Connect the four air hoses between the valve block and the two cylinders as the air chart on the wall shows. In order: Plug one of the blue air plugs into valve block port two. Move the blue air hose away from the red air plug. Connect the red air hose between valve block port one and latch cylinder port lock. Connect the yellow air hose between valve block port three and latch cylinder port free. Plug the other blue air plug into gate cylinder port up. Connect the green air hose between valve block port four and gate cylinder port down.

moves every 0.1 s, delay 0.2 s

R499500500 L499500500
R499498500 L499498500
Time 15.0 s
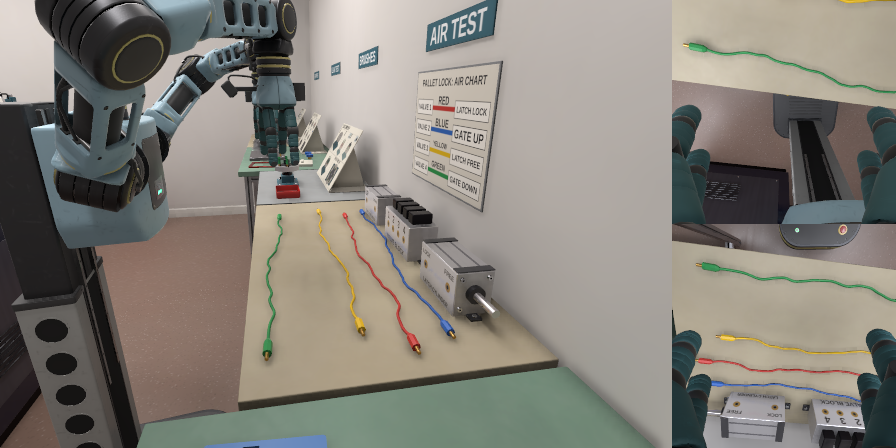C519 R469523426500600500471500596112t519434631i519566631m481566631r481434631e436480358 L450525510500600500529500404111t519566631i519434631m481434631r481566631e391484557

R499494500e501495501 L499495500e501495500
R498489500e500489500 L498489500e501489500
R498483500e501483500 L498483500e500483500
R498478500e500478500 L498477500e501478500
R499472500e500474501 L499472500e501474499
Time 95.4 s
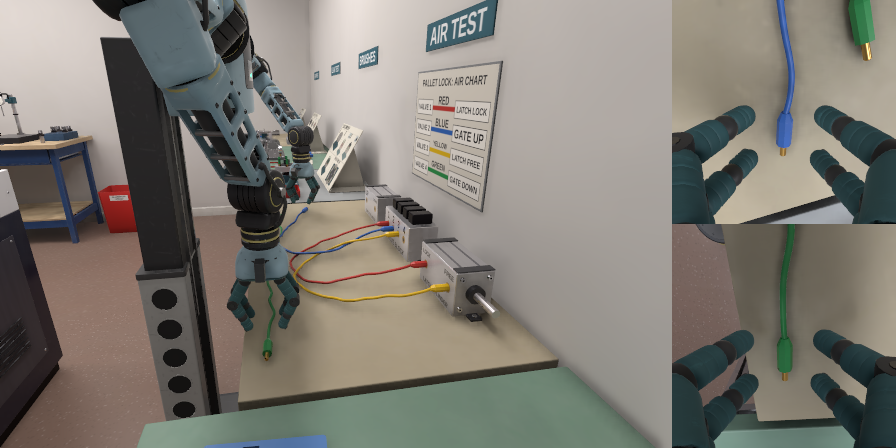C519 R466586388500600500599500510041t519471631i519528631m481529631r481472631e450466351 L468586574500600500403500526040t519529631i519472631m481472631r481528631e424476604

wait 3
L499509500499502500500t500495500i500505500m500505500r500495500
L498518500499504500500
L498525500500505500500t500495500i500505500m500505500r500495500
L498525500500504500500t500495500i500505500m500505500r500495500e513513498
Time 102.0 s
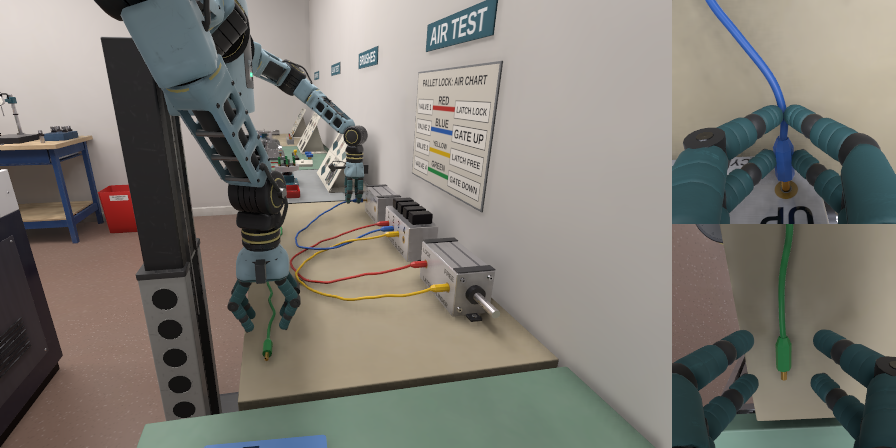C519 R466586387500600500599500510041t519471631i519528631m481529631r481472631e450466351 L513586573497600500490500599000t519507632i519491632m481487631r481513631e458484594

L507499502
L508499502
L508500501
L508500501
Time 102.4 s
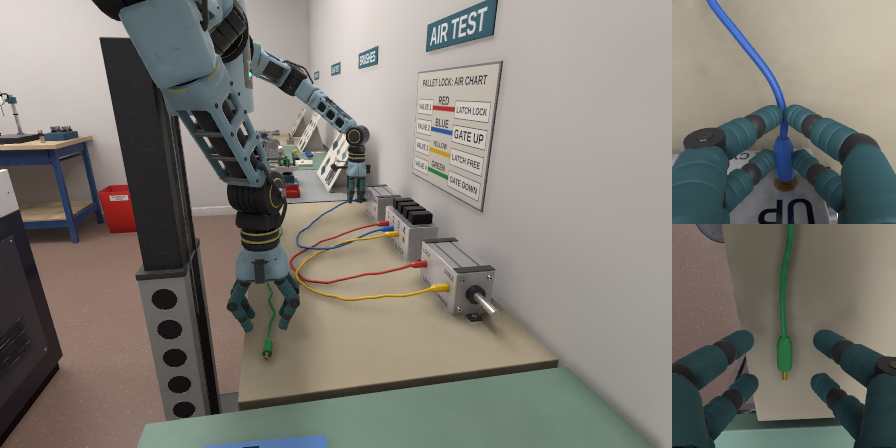C519 R466586387500600500599500510041t519471631i519528631m481529631r481472631e450466351 L515586574497600500490500599000t519507632i519491632m481487631r481513631e459485593

L509500502
L511500502
L513500502
R502500501500500500500 L513499502
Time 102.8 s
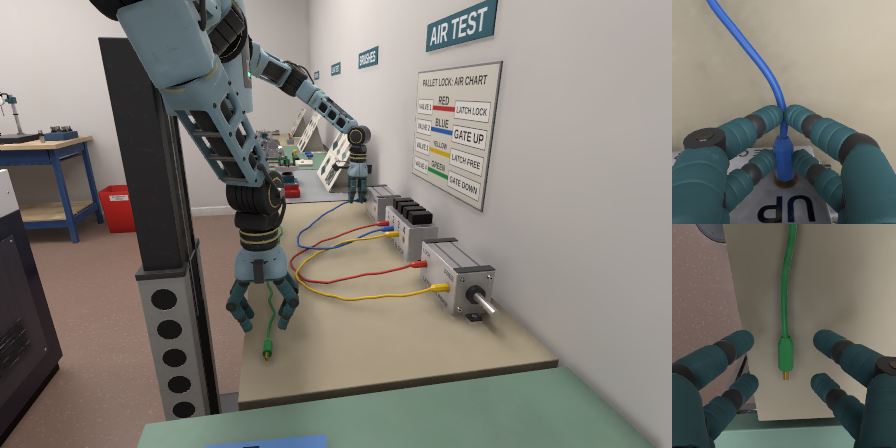C519 R466586387500600500599500510041t519471631i519528631m481529631r481472631e450466351 L516586574497600500490500599000t519507632i519491632m481487631r481513631e460486592

hold
L508499502
L505500501
L503500501
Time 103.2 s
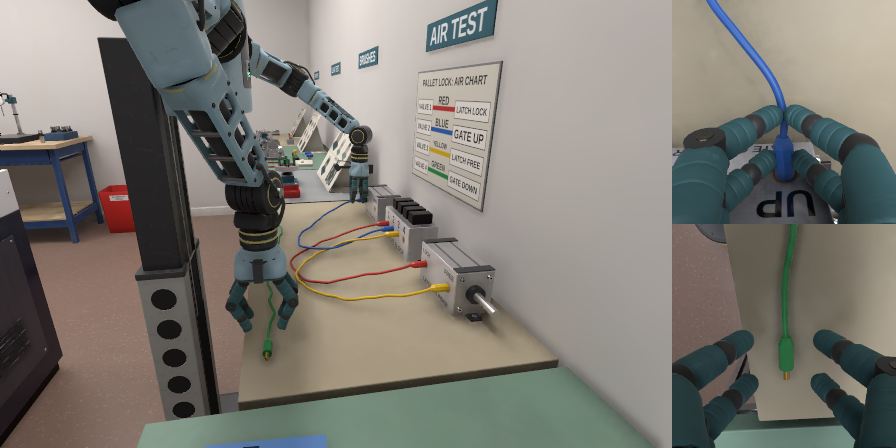C519 R465586387500600500599500510041t519471631i519528631m481529631r481472631e450466351 L517586574496600500490500599000t519507632i519491632m481487631r481513631e461486592

L501500500
L499500500
L497500499
L496500499
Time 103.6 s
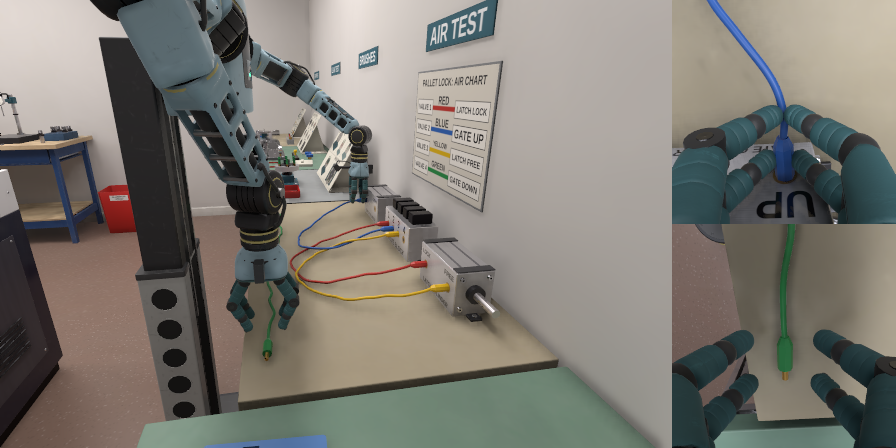C519 R466586387500600500599500510041t519471631i519528631m481529631r481472631e450466351 L516586574497600500490500599000t519507632i519491632m481487631r481513631e460486592

hold
hold
hold
Lt499479488i500530481m500527485r500472485
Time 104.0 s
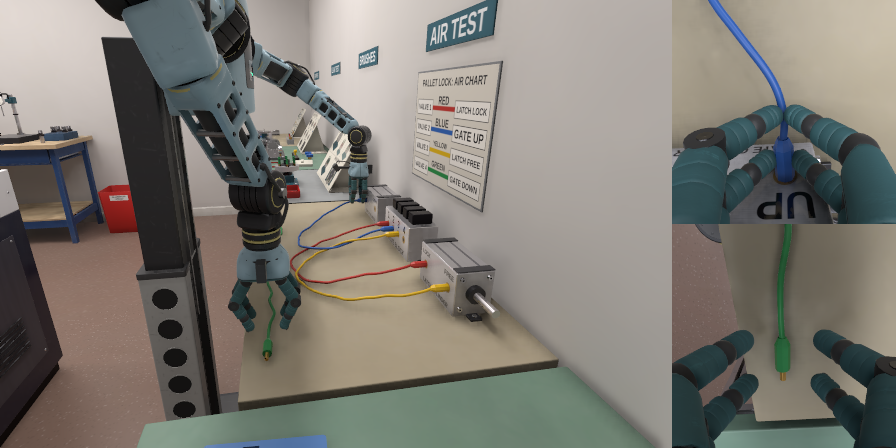C519 R467586387500600500599500510041t519471631i519528631m481529631r481472631e450466351 L516586574498600500490500599000t519507632i519491632m481488631r481513631e459485593

L498499500t499488493i500520488m500518491r500481491
Lt499506498i500498497m500500498r500500498
L498498500t499519499i500483499m500486500r500513500
L497495499t499521499i500479499m500484500r500516500e501494501
L496489499m500484501r500516501
L492482499500498500500t500507500i500490500m500492500r500508500
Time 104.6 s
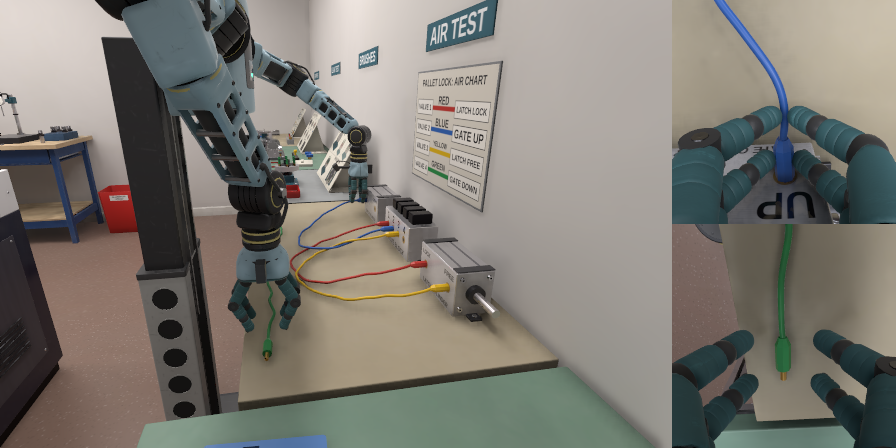C519 R466586387500600500599500510041t519471631i519528631m481529631r481472631e450466351 L516586574497600500490500599016t518518631i519485631m481482630r481518630e459485593

L487476498500496500500t500501500i500497500m500498500r500502500
L480476497500491500500
L474479496500486500500
L470484494500481500500
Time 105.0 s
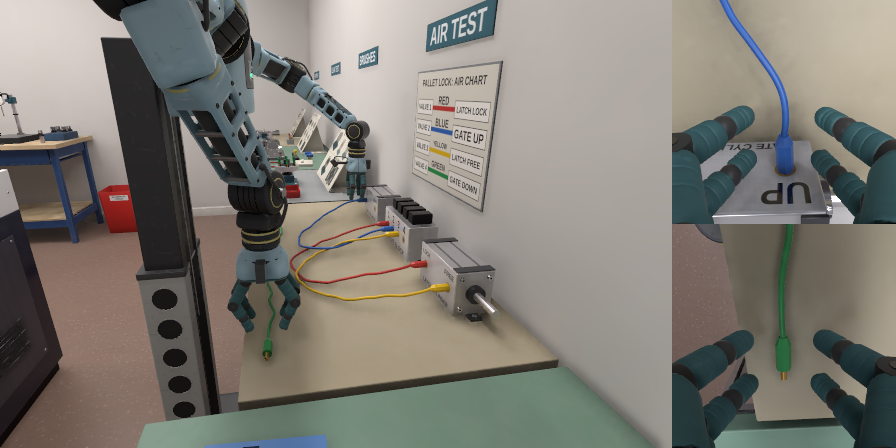C519 R466586387500600500599500510041t519471631i519528631m481529631r481472631e450466351 L513580573498600500487500599041t518529631i519472631m481471631r481529631e455480597

L467490493500479500500
L465495491500477500500
L465499490500477500500
L464500489500476500500
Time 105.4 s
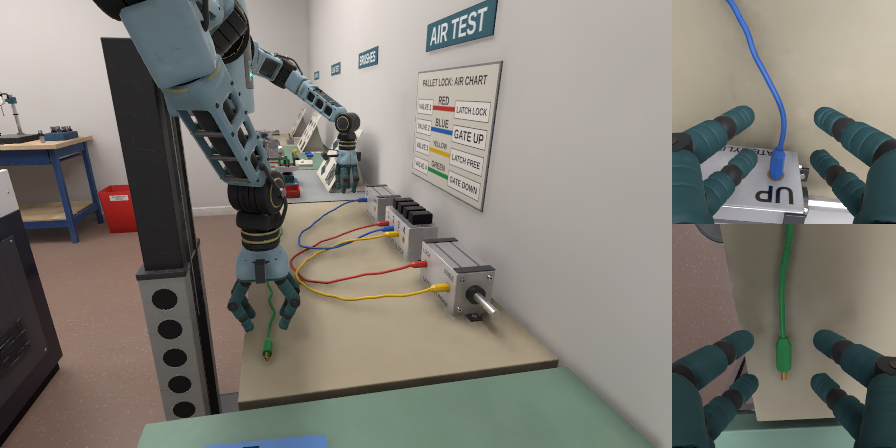C519 R466586387500600500599500510041t519471631i519528631m481529631r481472631e450466351 L504575571498600500466500594040t518528631i519472631m481472631r481528631e446478601

L464501489500476500500
L464501488499476500500
L464501488499477500500
L465502488500477500500
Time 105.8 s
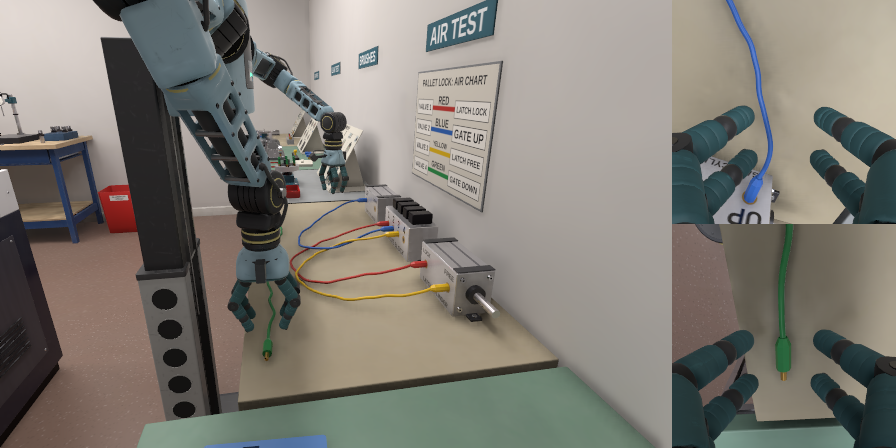C519 R466586387500600500599500510041t519471631i519528631m481529631r481472631e450466351 L492575568499600500442500581040t518528631i519472631m481472631r481528631e437478603

L465503489500477500500
L465504489500476500500
L465505489500476500500
L465506488500476500500
